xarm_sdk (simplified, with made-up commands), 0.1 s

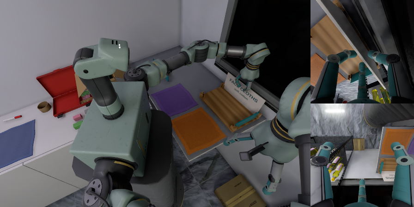R 444 -89 396, 0 0 -100, 0 100 0, 142, tips 0 -82 147, 71 41 147, -71 41 147. L 618 439 145, 4 3 -100, 88 48 5, 31, tips 0 24 146, 20 -12 146, -19 -11 146. Base. Camera 227 -265 851, -15 62 -77, 99 9 -12
right.set_servo_cartesian([443.7, -88.8, 396.2, -180.0, -0.2, 179.9])
right.set_gripper_position(850)
right.move_thumb(0.0, -81.8, 146.7)
right.move_index(70.7, 40.8, 146.7)
right.move_middle(-70.7, 40.8, 146.7)
left.set_servo_cartesian([617.6, 438.9, 145.1, 177.1, -0.5, 118.5])
left.set_gripper_position(184)
left.move_thumb(0.0, 24.2, 146.4)
left.move_index(20.2, -11.8, 146.4)
left.move_middle(-19.5, -11.4, 146.2)
base.move(0.0, 0.0, 0.0)

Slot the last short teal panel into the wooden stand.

right.set_servo_cartesian([443.6, -89.0, 396.3, -180.0, -0.1, 179.9])
left.set_servo_cartesian([616.1, 439.0, 164.3, 177.1, -0.5, 118.3])
left.set_gripper_position(189)
left.move_thumb(0.0, 24.2, 146.3)
left.move_index(20.8, -11.9, 146.5)
left.move_middle(-20.2, -11.6, 146.4)
